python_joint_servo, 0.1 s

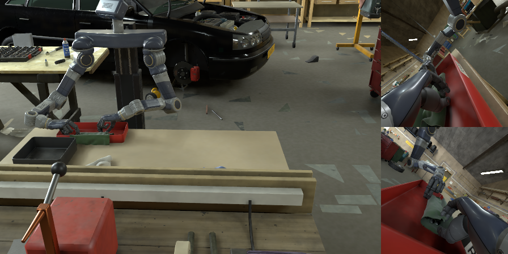R joints 58 41 -59 65 107 -94 -94, 459 -189 855, 3 59 -81, 1 81 59, 23, tips 15 29 124, 23 69 124, 6 65 125, -10 41 64, -21 39 60. L joints 56 20 -86 102 68 -59 -66, 386 -50 844, 21 -41 -89, 0 91 -42, 7, tips 14 -36 124, 24 -58 125, 6 -58 125, -10 -40 66, -22 -39 59. Torso joints 560. Base. Camera 2220 527 1744, -90 -5 -43, -5 100 -1
right.servo_j([1.011, 0.709, -1.033, 1.140, 1.864, -1.645, -1.636])
right.gripper.move(0.023)
right.move_thumb(0.015, 0.029, 0.124)
right.move_index(0.023, 0.069, 0.124)
right.move_middle(0.006, 0.065, 0.125)
right.move_ring(-0.010, 0.041, 0.064)
right.move_little(-0.021, 0.039, 0.060)
left.servo_j([0.985, 0.355, -1.498, 1.783, 1.191, -1.035, -1.156])
left.gripper.move(0.007)
left.move_thumb(0.014, -0.036, 0.124)
left.move_index(0.024, -0.058, 0.125)
left.move_middle(0.006, -0.058, 0.125)
left.move_ring(-0.010, -0.040, 0.066)
left.move_little(-0.022, -0.039, 0.059)
torso.move(0.560)
base.move(0.000, 0.000, 0.000)

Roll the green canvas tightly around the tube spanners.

right.gripper.move(0.021)
right.move_index(0.023, 0.065, 0.125)
right.move_ring(-0.010, 0.041, 0.066)
left.servo_j([0.986, 0.354, -1.499, 1.777, 1.191, -1.035, -1.162])
left.gripper.move(0.015)
left.move_thumb(0.015, -0.028, 0.126)
left.move_index(0.023, -0.058, 0.126)
left.move_middle(0.007, -0.058, 0.126)
left.move_little(-0.021, -0.039, 0.059)
